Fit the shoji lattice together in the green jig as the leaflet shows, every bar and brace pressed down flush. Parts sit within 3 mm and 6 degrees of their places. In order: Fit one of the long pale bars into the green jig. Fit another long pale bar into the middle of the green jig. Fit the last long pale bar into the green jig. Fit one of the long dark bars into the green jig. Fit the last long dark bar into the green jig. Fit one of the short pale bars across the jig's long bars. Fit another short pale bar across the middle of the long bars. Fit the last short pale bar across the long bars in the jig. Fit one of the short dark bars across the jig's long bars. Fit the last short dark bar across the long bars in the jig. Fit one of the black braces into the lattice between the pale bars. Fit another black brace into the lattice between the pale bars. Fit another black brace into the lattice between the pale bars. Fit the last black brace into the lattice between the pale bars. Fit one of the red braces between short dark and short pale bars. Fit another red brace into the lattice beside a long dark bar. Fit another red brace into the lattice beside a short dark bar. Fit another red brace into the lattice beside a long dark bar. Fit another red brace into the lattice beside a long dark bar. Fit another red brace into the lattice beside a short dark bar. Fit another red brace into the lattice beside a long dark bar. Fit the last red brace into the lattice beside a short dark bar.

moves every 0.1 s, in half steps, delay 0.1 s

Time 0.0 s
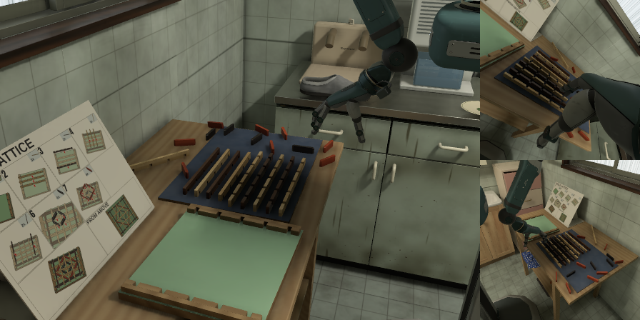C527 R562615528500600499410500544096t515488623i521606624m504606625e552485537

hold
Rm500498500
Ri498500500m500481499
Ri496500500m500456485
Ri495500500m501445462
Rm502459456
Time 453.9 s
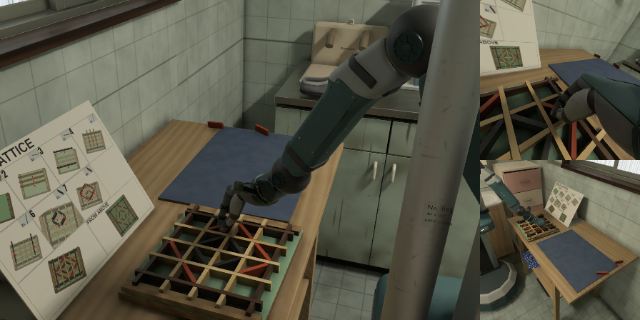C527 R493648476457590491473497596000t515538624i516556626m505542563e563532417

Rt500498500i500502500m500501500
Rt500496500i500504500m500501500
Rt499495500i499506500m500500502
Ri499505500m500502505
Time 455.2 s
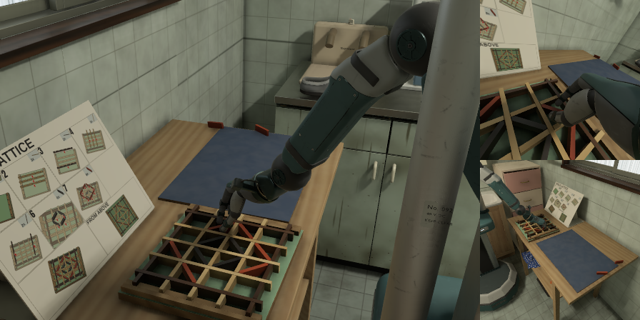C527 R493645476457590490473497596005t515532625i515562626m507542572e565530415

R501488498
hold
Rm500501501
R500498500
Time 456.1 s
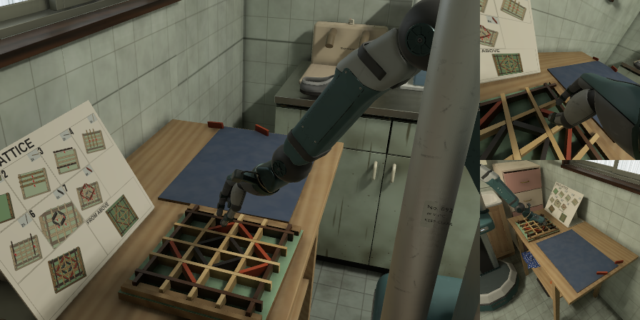C527 R493640476457590491473497596014t515526625i515567626m506544574e567528414

R505478539500506500500
R508486567500512503500
R512496588501516506500
R515500601501516506500
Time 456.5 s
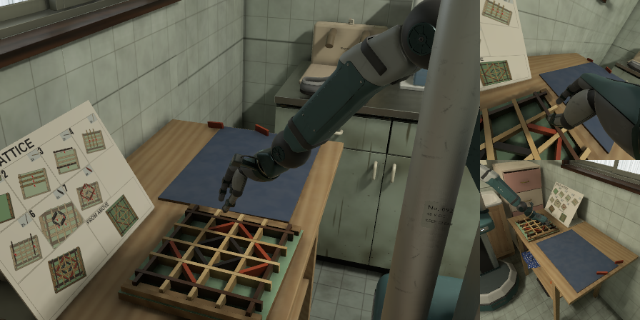C527 R494637489455589494481497598015t515526625i515568626m506544574e567531418

R515500604502516504500
R517500605502516504500
R517500605502516504500
R517500605502516504500
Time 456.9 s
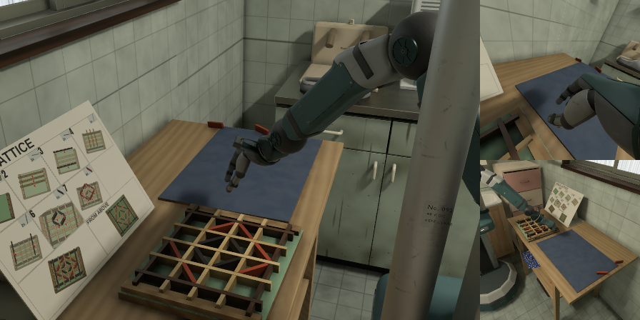C527 R496637508452588499491496600015t515526625i515568626m506544574e567536425

R515500606503514505500
R517500605503514505500
R517500605503514505500
R515500604503514505500
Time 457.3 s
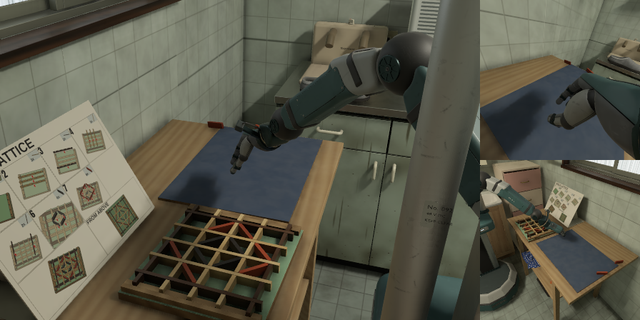C527 R499637534449586506503495600015t515526625i515568626m506544574e566548438

R515502604503512505500
R516500602502512504500
R515500594502510504500
R513500571503508505500
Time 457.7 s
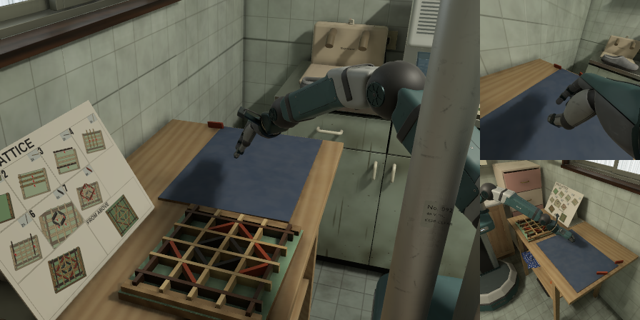C527 R501637553448585510510494599015t515526625i515568626m506544574e566559446

R508500545
R505498522502502501500
hold
hold
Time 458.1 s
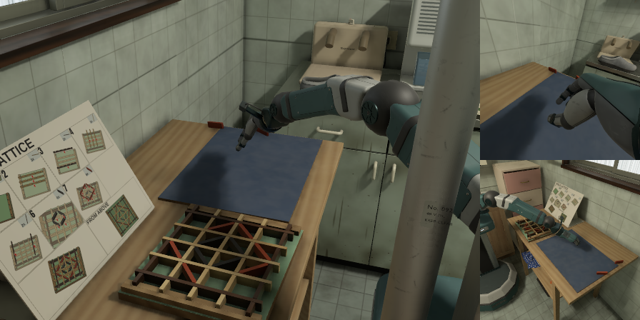C527 R503637561447584513513493599015t515526625i515568626m506544574e567569450

hold
hold
B507500500
R500500500 B519500500
B532500500
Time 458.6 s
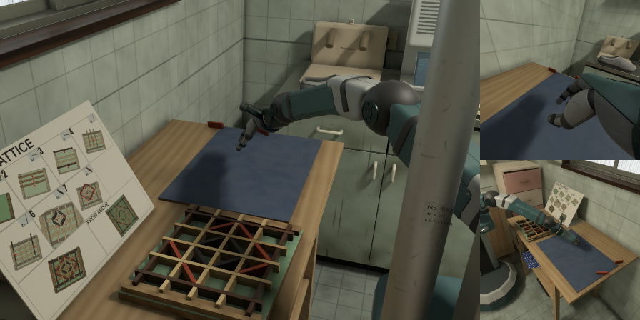C527 R503637562447584513514493599015t515526625i515568626m506544574e567569451

B543500500
B552500500
B558500500
B562500500
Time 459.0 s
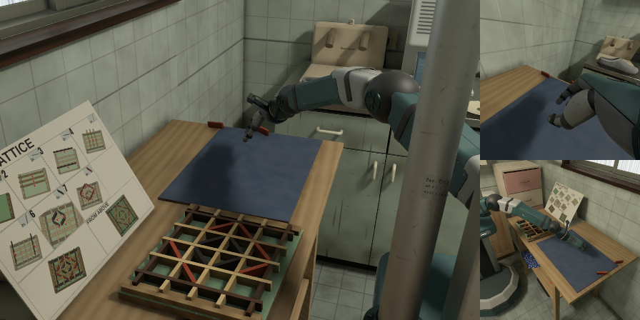C527 R510637582447584513514493599015t515526625i515568626m506544574e574569474

B563500500
B560500500
B554500500
B545500500
